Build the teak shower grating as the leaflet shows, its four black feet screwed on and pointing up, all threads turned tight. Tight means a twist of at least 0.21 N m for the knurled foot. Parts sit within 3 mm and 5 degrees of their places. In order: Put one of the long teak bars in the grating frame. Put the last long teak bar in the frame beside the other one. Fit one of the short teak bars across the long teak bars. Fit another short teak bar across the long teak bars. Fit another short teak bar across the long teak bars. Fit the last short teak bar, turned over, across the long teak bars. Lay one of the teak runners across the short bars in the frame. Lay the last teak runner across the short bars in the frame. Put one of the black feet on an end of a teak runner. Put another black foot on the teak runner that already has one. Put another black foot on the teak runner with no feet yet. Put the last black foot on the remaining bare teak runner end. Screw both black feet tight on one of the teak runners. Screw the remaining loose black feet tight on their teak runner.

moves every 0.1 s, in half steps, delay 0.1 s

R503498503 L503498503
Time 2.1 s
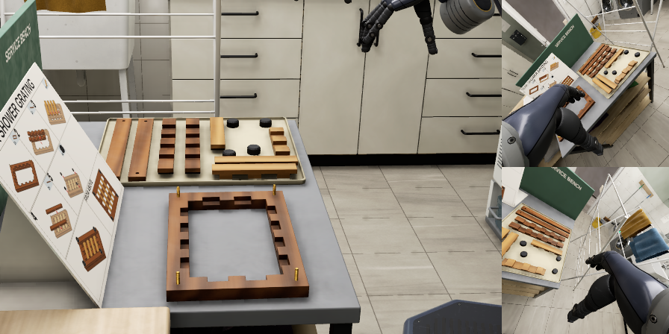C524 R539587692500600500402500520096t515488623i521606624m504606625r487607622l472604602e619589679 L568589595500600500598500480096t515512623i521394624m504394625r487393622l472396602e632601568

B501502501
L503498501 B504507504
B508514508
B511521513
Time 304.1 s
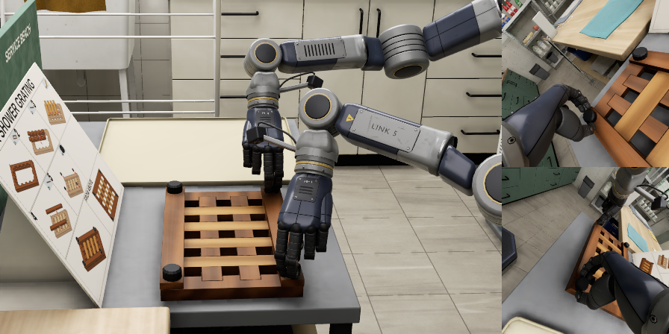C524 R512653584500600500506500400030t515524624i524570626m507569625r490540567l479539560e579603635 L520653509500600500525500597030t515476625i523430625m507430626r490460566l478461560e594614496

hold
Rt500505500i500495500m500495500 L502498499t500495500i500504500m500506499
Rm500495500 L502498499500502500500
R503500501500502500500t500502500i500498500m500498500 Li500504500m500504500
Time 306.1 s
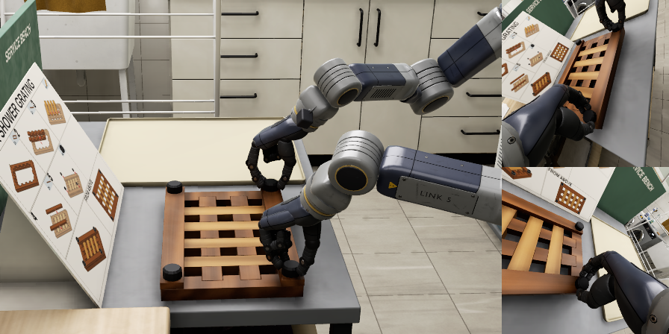C524 R512654584500600499414500550023t515528624i523565625m506566625r490541556l478541551e589619627 L520653508501600499564499423023t515472624i524434625m507434626r490458557l478458552e607611466

R503496501502590499500t501505499i500497499m500498499e454466422 L503498501502592499500t500495499i500503499m500503499
R503496501502574499500t499500500i500500501m500501500l500499501 L503498503501574502500t500501500i500501500m500501500r500501500l500500501
R503496501500548500500t500499500i500502500m500502500r500499500 L505498502501548502500t500502500i500499500m500499500r500501501l500500501
Rt501498500i500503500m500503500 L505498502t499502500i500497500m500497500
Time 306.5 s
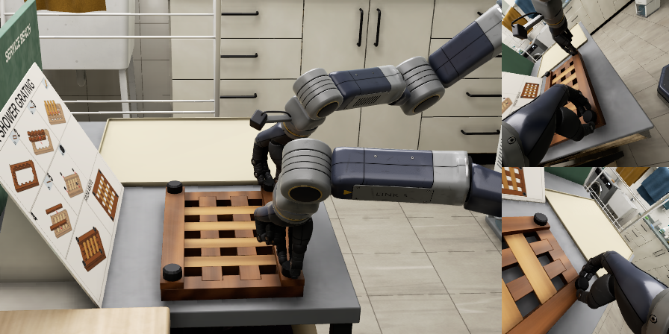C524 R511654584500600500452500588026t514526624i524567626m506567625r490541556l478540552e582613614 L519653508500600500514500401025t516474625i524433626m506434626r490459557l478458552e596602472

R505498502500490500500t501497500i500504500m500503500 L505498502500492500500t500503500i500496500m500496500
R505498502500464500500t500496500i500504500m500503500 L504498500498464501500t500505500i500495500m500494500r500500502l501500501e526518478
R503500501500440500500t500497500r500499502l501500502 L504500498497440499500t500504500r500500504l500500501
R503500501500420500500m500502500r500501505l501499505e531522567 L503500501500418500500m500498500r500501503l501502504
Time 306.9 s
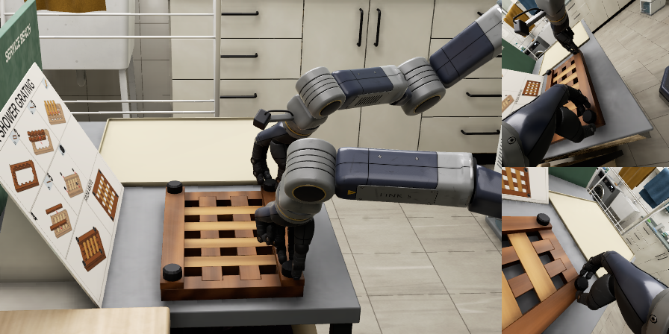C524 R512653584500600500433500574033t514523624i524571625m506571625r491540557l478540552e585616620 L520654508501600499537499407035t515478625i524428626m507428626r490459559l478458553e601606468

R503500501500410500500i500501500r500500505 L502498504501406502500r500502504l500501503
R503500501500408500500 L502496504501406502500r500502503
R503500501500408500500r499500502l500500502e534510564 L503498503500406500500r500500502l501501503
R501500502498408501500r499500502 L503500501500406500500r500500502
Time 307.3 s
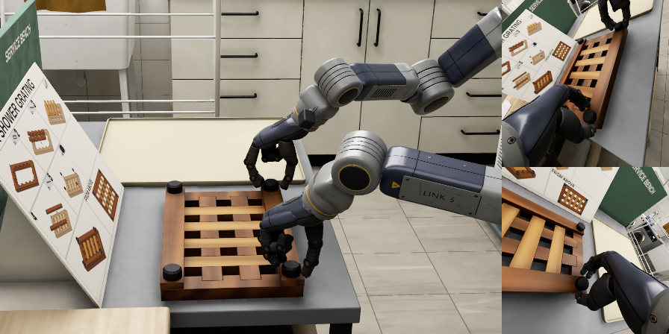C524 R512654584500600501401500514035t514522624i524572625m506572625r490540562l479539557e593620635 L520653508500600500588499453036t515479624i524427626m507427626r490461563l478460556e613615466

R501498502498408501500r500500502l500500502 L501498502500406500500l501501503
R503498501500408500500r500500502 L501498502500406500500r500500502
R501498502500408500500r500500502l500500501 L500500500500406500500r500499501e471510545
R499500503497408499500r500500502 L502500499500406500500r500499501
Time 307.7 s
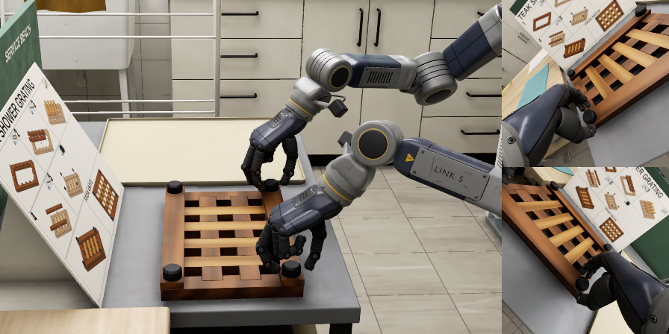C524 R512654584500600501415500447035t515522624i524572625m506572625r490540565l478539559e595617644 L520653509500600501598500521036t515479625i524427626m507427626r490461565l479461559e611620473

R501500502497408499500 L502500499499404498500
R500498500500408500500l501500501 L502500499499404498500e440480562
R500498500500406500500 L502500499497402499500
R502496499500412500500t501502500i500499500 L502498499497410499500t500497499i500502499m500502499
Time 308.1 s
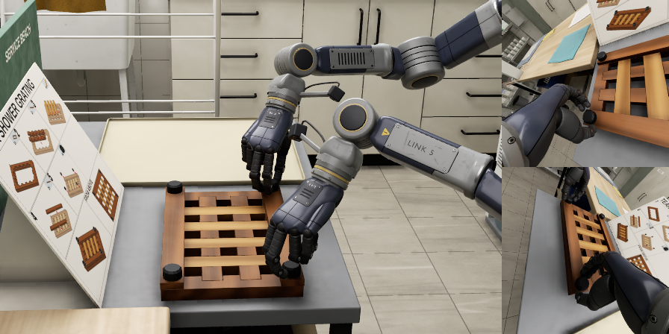C524 R511654585500600501469501405035t514522624i524572625m506572625r490540566l479539560e586608643 L519653508499600501559500581036t515479625i524427626m507427626r490460566l479461559e600617486

R504496498498426501500t501506499i500496499m500498499r500500498l500500499 L504498500499426498500t500492499i499504500m500504499r500500499l500500499
R504496498498452501500t500501500i500499500m500499500r500500499l500500499 L504498500500452500500t500498500i500501500m500502500r500500501l500500501
R504496498500478500500t500504500i500497500m500498500 L504498500500478500500t500496500i500502500m500503500r500500499l500500499
Rt500499500i500501500m500501500r500500501l500500501 Lt500502500i501500500m500500501r500500501l500500501
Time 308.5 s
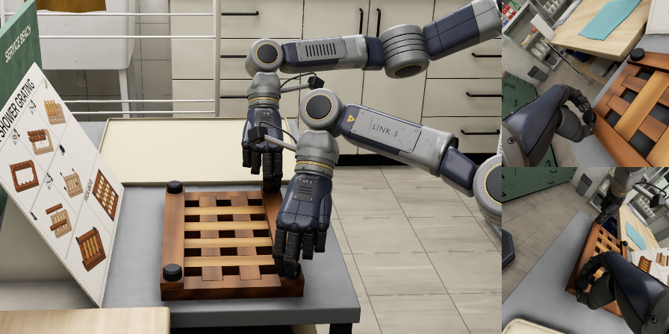C524 R511654584500600500506500400030t515525624i524570625m506571625r490540565l479539559e579602635 L520653509500600500525500597029t515474624i524430625m506431625r490460566l479461559e594613495

Rt500505500i500498500m500498500r500500499l500500499 Lt500502500m500499500
Rt500498500i500501500m500499500r500500501l500500501 Lm500499500
Rt500499500i500496500m500496500 L502500499500502500500t500496500i500505500m500505499
R504500498500502500500i500496500m500496500 Lt500496500m500505500
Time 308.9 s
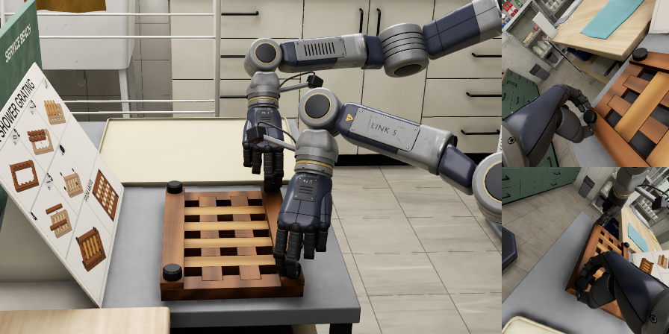C524 R511653584500600500506500400029t515525624i524568625m506569625r490540566l478539560e579602635 L520653509500600500525500597029t515475624i524431625m506431625r490460566l479461560e594613495

Ri500496500 L504500498500502500500t500496500m500504500
R503500501500502500500t500501500i499500500m500501500 Lt500499500i499501500m500500499l500500499
R503498501500516500500t501506499i499498499m500499500r500500498l500500498 L503500501500514500500t500494499i499502499m500502499r500500498l500500498
R503498501500538500500t500505499i500499499m500499500r500500497l501500497e523520529 L503500501500536500500t501490497i499504498m500504498r500500497l501500497e515510470
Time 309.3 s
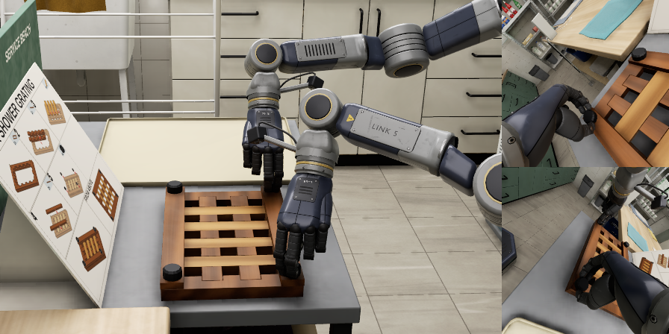C524 R512654584500600500501500400026t515526624i523566625m506567625r490540566l478539560e580603637 L520653509500600500530500596024t515473624i524434625m507434625r490460566l478461559e595614494

R503498501501560502500i500498500r500500497 L504498498500560500500i499505499r500500497
R504498498501578502500t501504500i500497500r500500497l501500497 L504498498500580500500t500490498i499506499m500505499r500500497l501499497
R504498498500590500500t502506499i499495499m500498499r500500497 L502498499500590500500r500500497e552522437
R504498498500592500500m500497499r500500497l500500498 L502498499500590500500r500500497l500500498
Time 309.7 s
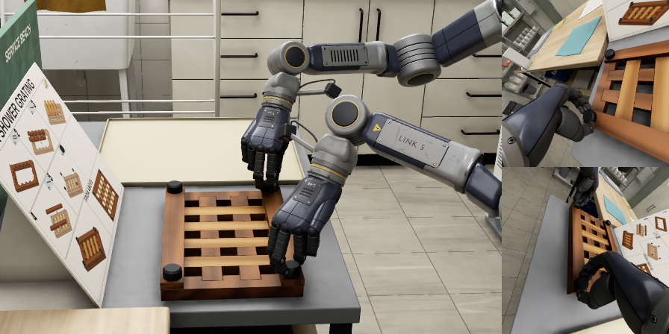C524 R512654584500600501448500414024t514527624i524566625m506567625r490540562l479539556e590611645 L520653509500600500576500565023t516472624i524434625m507434625r490460562l479460556e604619482

R504498498500592500500t502508498i499495498r500500497l500500498 L502500499502590499500r500500497l500500498
R502498499498592501500t502509498i499494499m500496499l500501498 L502500499502590499500e539500449
R501498497498592501500r500501497l500501498 L504500498501590502500t499490497r500499497l500499498
R501498497500592500500t503509498l500501498e490514461 L504500500501590502500
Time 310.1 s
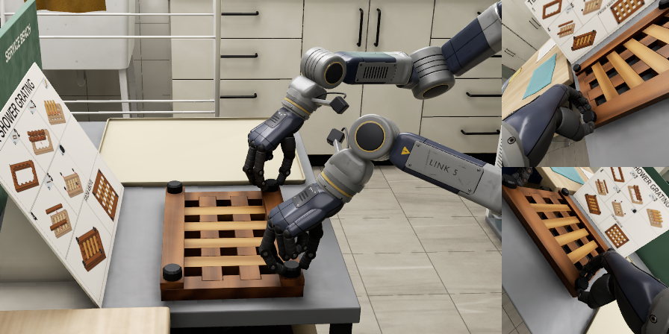C524 R512654584500600500406500467023t514527624i524566626m506566625r490540559l479540553e595618644 L520653509500600500600500503023t516472624i523434625m507434625r490460559l479460553e613619471

R502498499502594499500t503510498i499493498m500495498 L503500501500592500500
R502498499502596499500t503511498r499501499l500501499 L502500499500594500500r500499499l500499498
R502498499502598499500 L502498499500594500500
R502498499502598499500e453478424 L502498499500596500500
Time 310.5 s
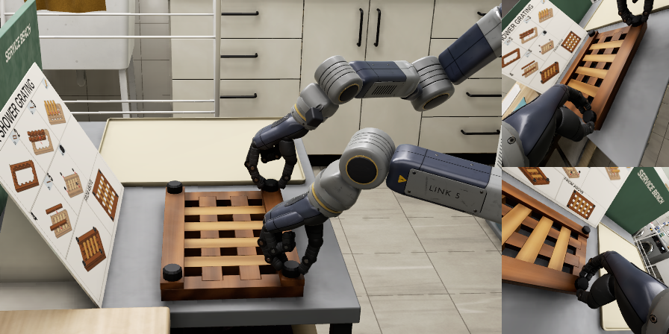C524 R512654584500600500407500537023t514527624i524565625m506565625r490541557l478541552e590619631 L520653508500600500579500439023t515472624i524434625m507434625r490459557l478459551e611613465

R502498499502598499500t503509498i499495499m500497499r500501499 L503498501500598500500t500492498i500505499r499499499
R503498501502586499500t501504499i500498499m500499499 L503498501502586499500t500497499i500502499m500502499r500499500
R504496500502568499500t500499500i500501500m500501500r500499500 L503498501502566499500t499500500i500499500m500499500r500501500
R504498500502540499500t500498500i500502500m500502500r500499501 L505498502500538500500t499502500i499498500m500498500r500501501
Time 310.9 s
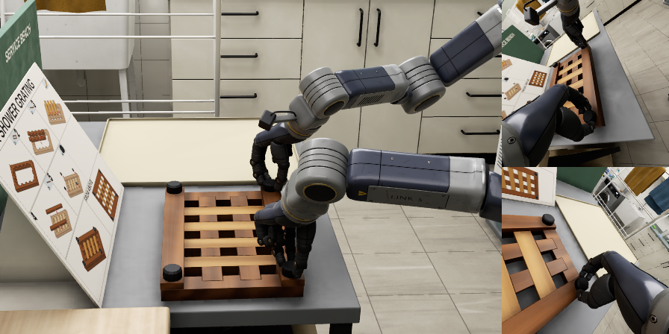C524 R511654584499600500446500584025t513526624i524566625m506567625r490542556l478541551e582614616 L519654508500600500529500404024t517473624i524433625m506434625r490458557l478458551e599604469

R504498500499512498500t501497500i500503500m500503500 Lt499503500i500497500m500496500
R505498502499480498500t501496500i500504500m500504500 L505498502500482500500t499504500i500497500m500496500
R504498500500452500500i500505500m500504500r500500502l501498502e513512542 L503498503500452500500i500496500m500496500r500500502l501502502e534522477
R503500503500432500500r500501504l501498503 L503498501498432501500r500499504l500502505
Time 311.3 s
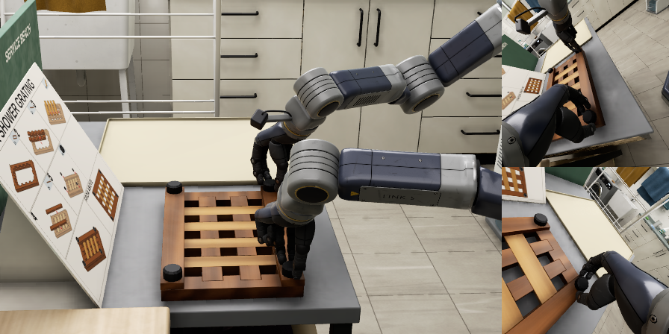C524 R512653584500600500437500578033t514522624i524571625m506571625r490541558l478541552e583615619 L520654508501600500539500408033t515477624i524429625m506429625r490459558l479459551e602606468

R503500501500422500500r500499505l500499505 L503498501498422501500t500502500r500500505l500501504
R503500501500418500500l500499504 L503498503500418500500l500499504
R503498501500416500500r500500502l500500502e532510565 L502498504500418500500l501501504
R503498501500416500500t501500500r500500502l500500502 L501500502500416500500r500500502
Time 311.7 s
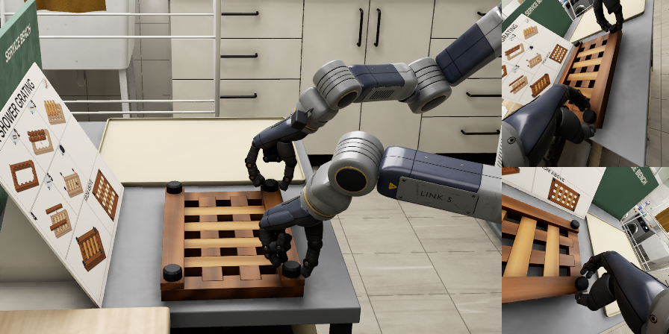C524 R512653584500600500404500527036t514522624i524572625m506572625r490540563l478539557e591619633 L520653508501600500584499446036t515479624i523428625m506428625r490459563l479460557e612613464

R501500502500416500500r500500502 L501500502501416502500l500501502
R501500502500416500500r500500502l501500502 L503498501501416502500r500500502l500500501
R503498501500416500500r500500502e503480544 L502498499500416500500r500500502
R502498504499416498500 L500500500499416498500e471506538
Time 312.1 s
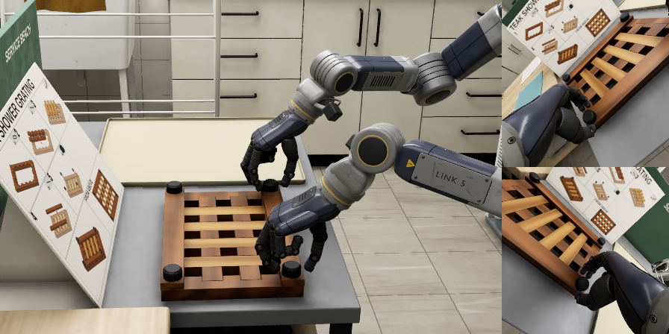C524 R512654584500600501407500464036t515522624i524572625m506572625r490540565l479539559e595617644 L520653509500600501600500506036t515479624i523428625m506428625r490459565l479461559e612619470

R500500504499416498500 L500500500499416498500r500501501
R501498502498416501500 L502498499500416500500
R502498499498416501500t500502500i500497500m500498500 L502500499500416500500t500498500i500503500m500502500e451488553
R502498499500422500500t500504500i500498500m500499500 L502498499497422499500t500497500i500502500
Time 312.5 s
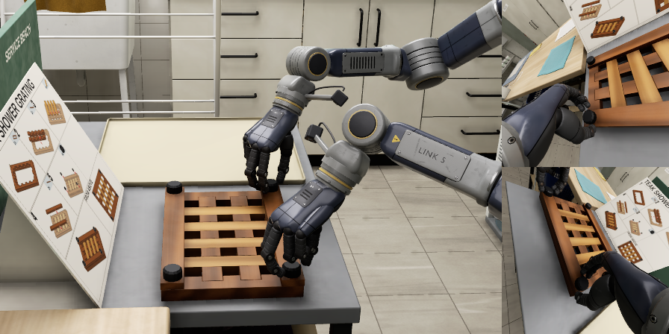C524 R512654584500600500446500416035t515522624i524572625m506572625r490540566l479539559e590611646 L520653509500600501577500564035t515478624i523428625m506428625r490460566l479461559e604618480

R502498499500432500500t500501500 L502498499497434499500t500499500i500502500
R504498498498456501500t500502500i500499500m500499500 L503498501500458500500t500498500i500502500m500501500
R504496498498482501500t500499500 Lt499500500i500501500
L504498498
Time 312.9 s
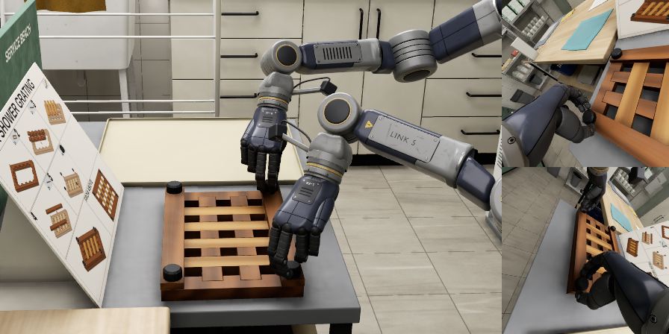C524 R511654584500600499477499403031t515524624i524570625m506570625r490540566l479539559e585607643 L519653509500600500552500585031t515476624i523431625m506430625r490460566l479461559e598616487

L504498498500500500500
hold
R502500499t500502500i500498500m500499501 Lt500499500i500503500m500502500
Rt500511500i500489500m500490501 Lt500490500i500510500m500511500
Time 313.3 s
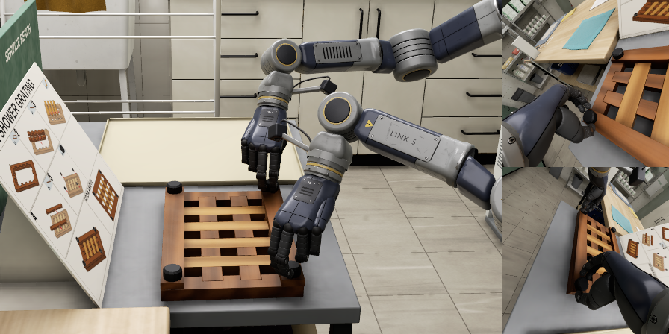C524 R512653584500600499477499403031t515524624i524569625m506570625r490540566l479539559e585607642 L520653509500600500552500585030t515476624i523431625m506431625r490460566l479461559e598616487

Rt500503500i500499500m500499500 Lt500489500i500505500
Rt501514496i499494498m500495497r500500498l500500499 Lt501493499m500502499
Rt503529489i498488495m499489494r500500497l500500497 L504500500t502483494i499509496m499507495r500499498l500500499
Rt505538482i497482493m499483492r500500497 Lt504469487i498517494m499515492r500500497l501500497
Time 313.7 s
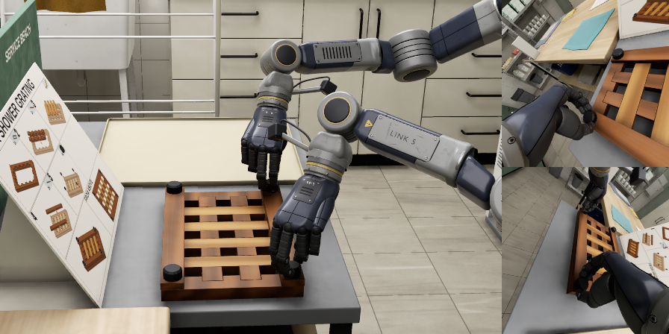C524 R512654584500600500477499403022t515529624i524565625m506566624r490540564l479539558e585607642 L520653509500600500552500585022t515472624i524435626m506434625r490460565l479461559e598616487

Rt505536483i497482493r500500497l501500497 Lt504464483i497521492m499519491r500500497
Rt505537483i497480493m500482493r500500497 Lr500500497l501499497
Rr500500497l501501498 Lt504464483i496522492m499520491r500500497
Rr500500497l500501498 Lr500500497l500500498
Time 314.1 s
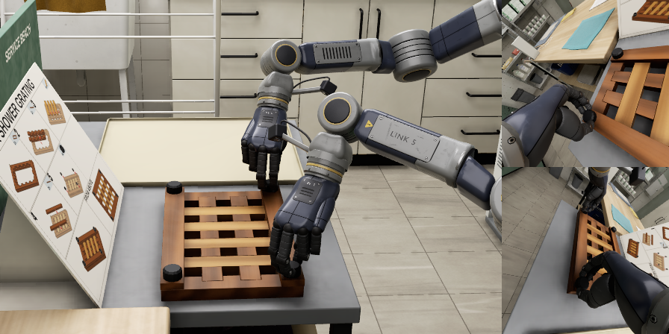C524 R512654584500600499477499403020t515530624i524564625m506565625r490540560l479540555e585607642 L520653509500600500552500585020t515470624i525436625m505435625r490460561l479460555e598616487

Rl500500498 Lr500500497l500500498
Rr500501497l500500498
Lr500499497l500499498
hold
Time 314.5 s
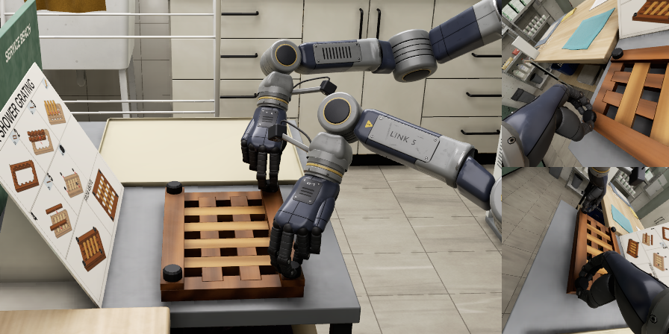C524 R512654584500600499477499403020t516529624i525564625m506565625r490541557l479540552e585607642 L520653509500600500552500585019t515470624i526437625m504435625r491460558l479460553e598616487

R504496498502500499500m499483492r499501499l500501499
Lr499499499l500499499
hold
Rt504537482r500502499l500501499
Lr500498499
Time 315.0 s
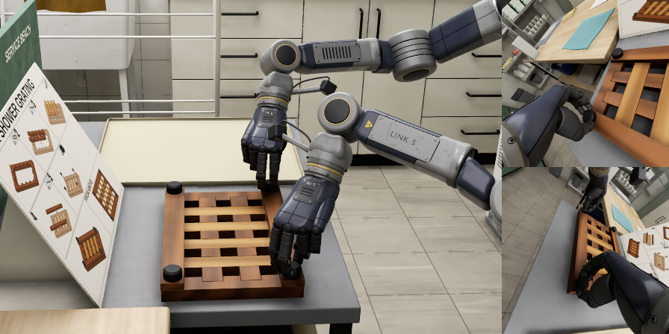C524 R512654584500600500477500403020t515529624i524564625m505565625r490542556l478541551e584606642 L520653509500600500552500585019t515470624i526437625m504435625r490458557l478459551e598616487

L502496499500506500500
L502496499500522500500
L502498499500536500500i494522491e518504471
L504498498500542500500
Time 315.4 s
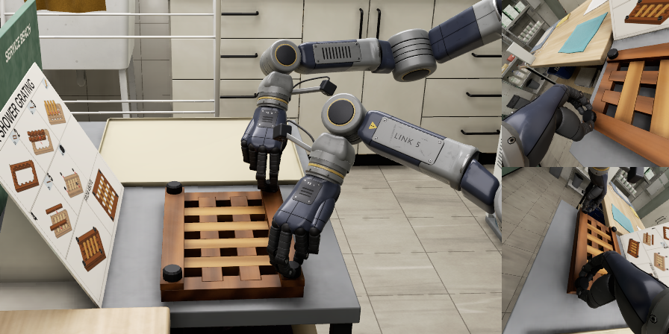C524 R512654584500600500477500403020t515530624i524564625m505565625r490543556l478542551e584606642 L520653509500600500564500577019t516470624i525436625m504436625r490457556l478459551e601617484

L504498498500536500500
hold
L503498501501506502500
Lt500463483m502517492
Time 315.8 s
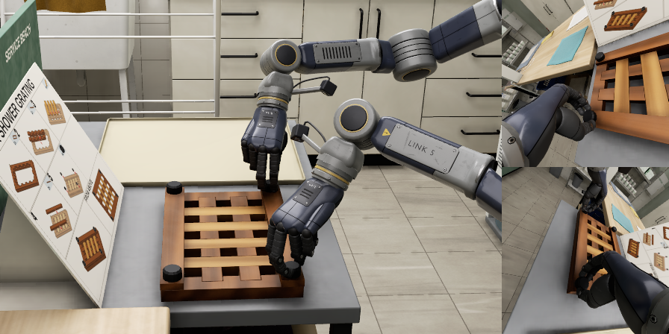C524 R512654584500600500477500403020t515530624i524564625m505565625r490543556l478542551e584606642 L520653508500600500576500565019t518471624i522435626m503437625r490457556l478459551e604618481

hold
L503498501500506500500
L503498501502522499500t499463483
L503498501502536499500
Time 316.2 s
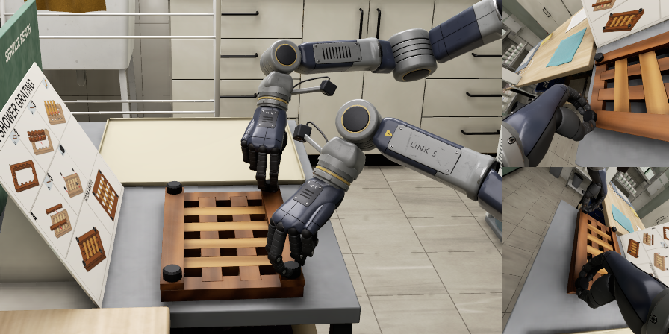C524 R512654584500600500477500403020t515530624i524564625m505565625r490543556l478542551e584606642 L520653508500600500580500560020t518471624i522435626m505436625r490457556l478459551e605618479

L503498501500542500500
L503498501500536500500t498463483
L503498503501520502500
hold
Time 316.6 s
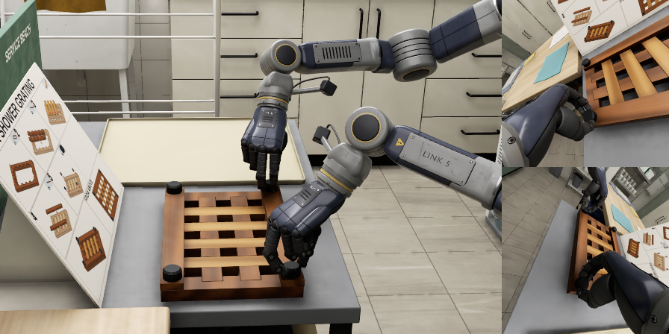C524 R512654584500600500477500403020t515530624i524564625m505565625r490543556l478542551e584606642 L520653508500600500592500539020t518471624i522435626m505436625r490457556l478459551e609620475

L503498501502502499500t497463483
hold
Lt496463482i498523491
L503498503500506500500e497494493
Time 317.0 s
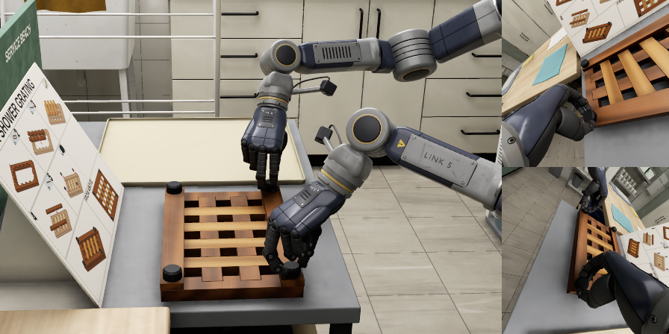C524 R512654584500600500477500403020t515530624i524564625m505565625r490543556l478542551e584606642 L520653508500600500592500538020t517471624i523435626m505436625r490457556l478459551e609619475

L503498501500520500500
L503498501502534499500
L503498501502538499500
L503498501501534502500
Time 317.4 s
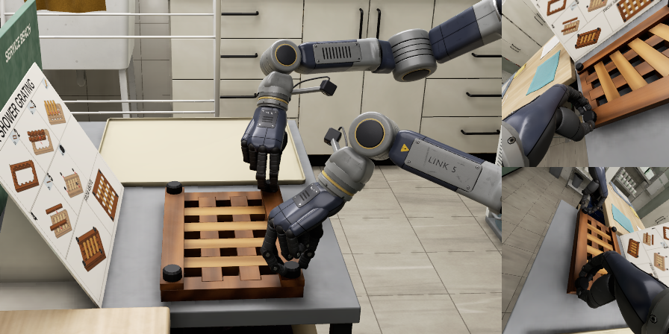C524 R512654584500600500477500403020t515530624i524564625m505565625r490543556l478542551e584606642 L520653508500600500598500519020t516471624i524435626m505436625r490457556l478459551e611619472

hold
Ri496480492m500484493 L503498501502506499500t496463482
hold
hold
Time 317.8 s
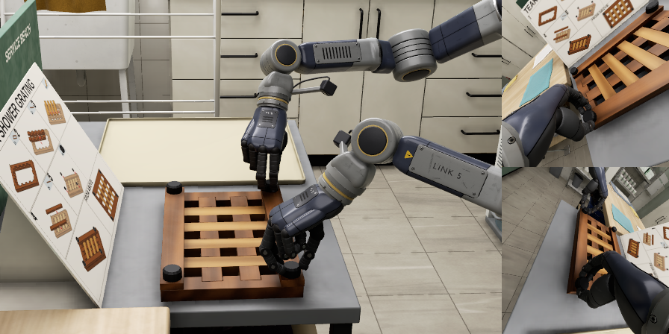C524 R512654584500600500477500403020t515529624i523565625m505565625r490543556l478542551e584606642 L520653508500600500599500512020t516471624i524436626m506436625r490457556l478459551e612619471

Lt497477492i498514496m500511496
Lt499496499i500502499m500502499
Lt500501500i500499500m500499500
Lt500502500i500498500m500498500
Lt499503500i500497500m500497500
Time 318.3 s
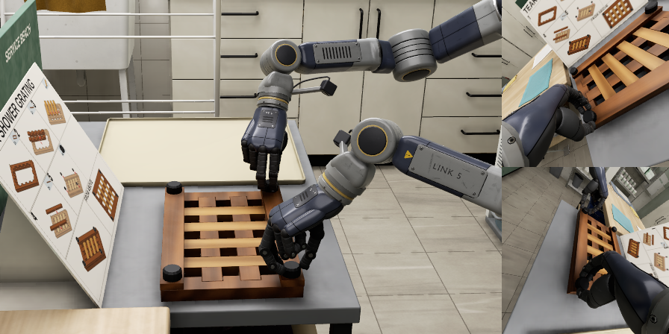C524 R512654584500600500477500403020t515529624i523565625m505565625r490543556l478542551e584606642 L520653509500600501599500511025t517473624i524433626m505433626r490457556l478459551e612619471

Lt499506500i500494500m501495500r500501501l500501501
Lm501494500r500501502l500501504
Lt499503500i500497500m501496500r500502506l500501503
Lm500499500r500501504l501501506
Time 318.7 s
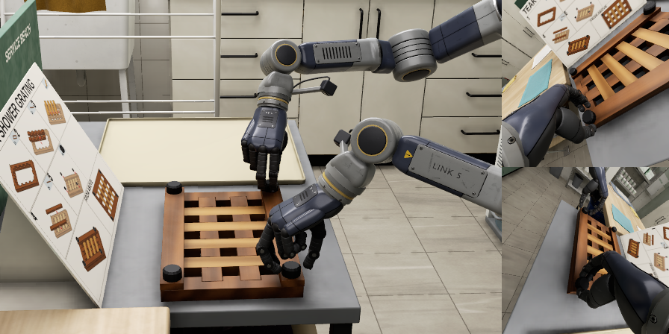C524 R512654584500600500477500403020t515530624i523565625m505565625r490543556l478542551e584606642 L520653509500600501599500511036t516479624i524428626m506427626r490458559l478460554e612619471

Lr500501506
Lr500501505l501501504
Li500501500r500501503l500500502
Lr500500502l500500501
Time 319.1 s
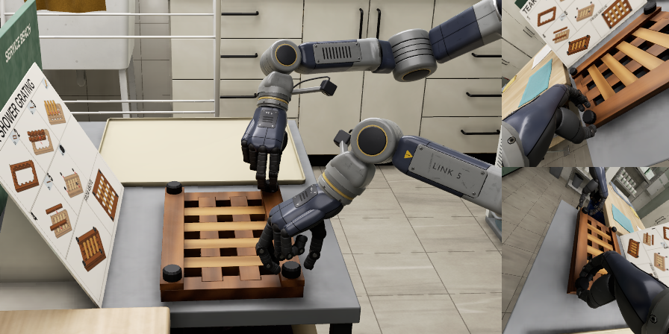C524 R512654584500600500477500403020t515530624i523565625m505565625r490543556l478542551e584606642 L520653509500600501599500511036t516479624i524428626m506427626r490460565l479461559e612619471

L503498501
L503498501500484500500
L503498501500444500500e471496530
L503500501500410500500
Rt503537482m501484493 L501498502498398501500
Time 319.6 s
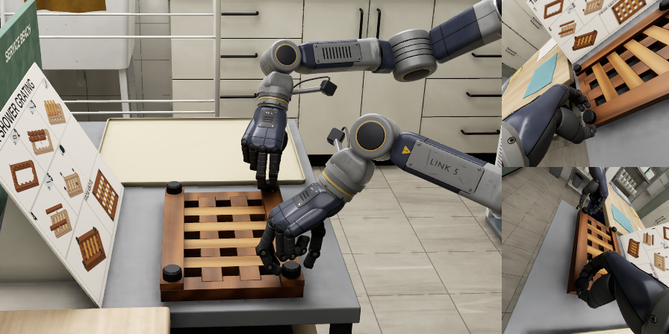C524 R512654584500600500477500403020t515530624i523565625m505565625r490543556l478542551e584606642 L520653509500600501593499538036t515479624i524429626m506427626r490460566l479461560e607619476

L502498499498394501500e433476574
L502498499500394500500
L503498501500412500500
L505498502497452499500
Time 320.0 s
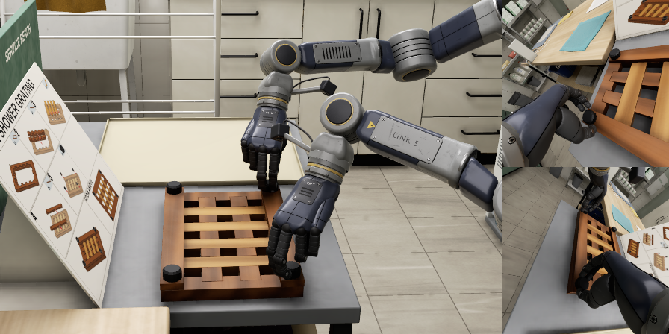C524 R512654584500600500477500403020t514529624i523565625m506565625r490543556l478542551e584606642 L519653509500600501540499592036t516479624i524429626m506427626r490460566l479461560e595614492

hold
hold
Lt500493500i500508500m501507500
Lt500488500i500513500m501513500
